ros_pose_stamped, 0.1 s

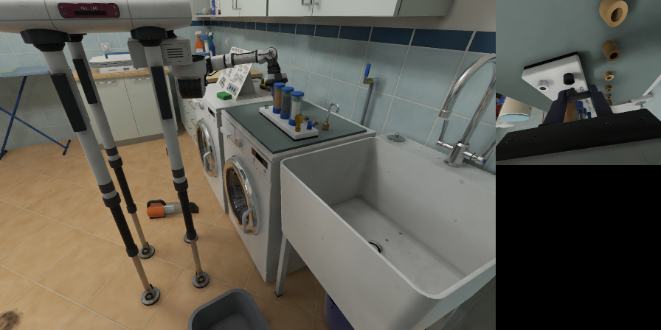R 692 61 941, -3 -55 -84, 100 -6 1, 43. Base. Camera 78 -1023 1307, 31 78 -53, 93 -38 -1
pose: {position: {x: 0.6923, y: 0.0607, z: 0.9409}, orientation: {x: 0.700, y: 0.655, z: -0.206, w: 0.198}}
gripper: {position: 0.0427}
base: {forward: 0.0000, left: 0.0000, turn_left: 0.000}

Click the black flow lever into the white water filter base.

pose: {position: {x: 0.6923, y: 0.0607, z: 0.9359}, orientation: {x: 0.700, y: 0.655, z: -0.206, w: 0.199}}
gripper: {position: 0.0333}
base: {forward: -0.0001, left: 0.0000, turn_left: 0.000}
